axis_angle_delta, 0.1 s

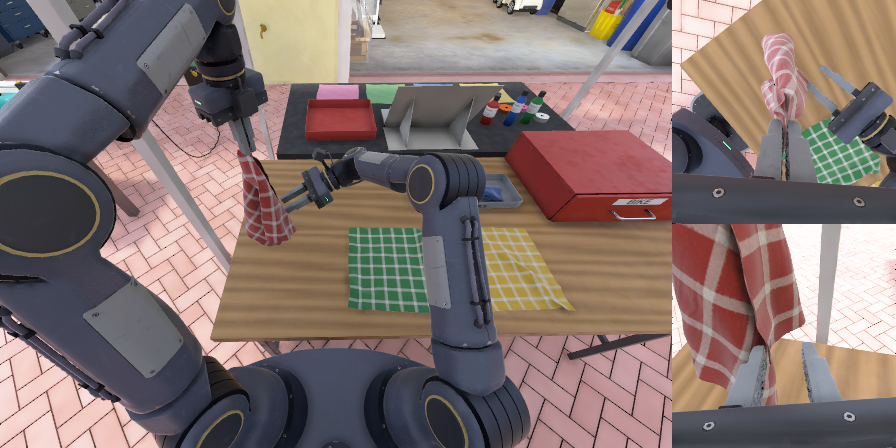R 522 135 186, -31 88 -37, 94 33 0, 30. L 467 173 407, 0 0 -100, 79 -61 0, 3. Base. Head 0 52. Camera 49 1 692, 62 0 -78, 0 -100 0

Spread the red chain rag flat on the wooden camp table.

right position: -0.1 0.7 -0.2; rotation: -0.07 0.00 1.00 3.1
left rotation: 0.07 0.22 0.97 0.1; gripper: 0.0
base: 0.0 0.0 0.0
